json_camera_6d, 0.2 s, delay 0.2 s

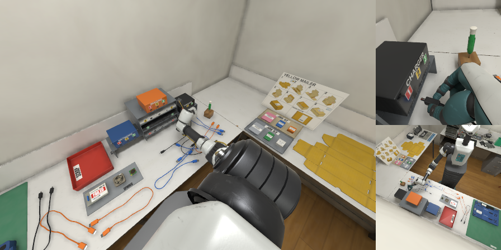R -5 -90 948, -38 11 92, 81 -43 39, 1, tips 17 35 125, 16 58 125, 7 46 62, -10 43 56, -22 42 51. Base. Head -50 48. Camera 748, 0 -67 -75
{"arm": {"position": [-0.005, -0.090, 0.948], "rotation": [-0.439, -0.895, -0.077, 0.813, -0.432, 0.389], "gripper": 0.001, "thumb": [0.017, 0.035, 0.125], "index": [0.016, 0.058, 0.125], "middle": [0.007, 0.046, 0.062], "ring": [-0.010, 0.043, 0.056], "little": [-0.022, 0.042, 0.051]}, "base": [0.000, 0.000, 0.000], "head": [-0.871, 0.838]}

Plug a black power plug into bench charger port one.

{"arm": {"position": [-0.012, -0.095, 0.952], "rotation": [-0.493, -0.869, -0.036, 0.787, -0.463, 0.407], "gripper": 0.000, "thumb": [0.018, 0.046, 0.121], "index": [0.018, 0.047, 0.121], "middle": [0.007, 0.046, 0.062], "ring": [-0.011, 0.044, 0.056], "little": [-0.021, 0.042, 0.051]}, "base": [0.000, 0.000, 0.000], "head": [-0.868, 0.839]}
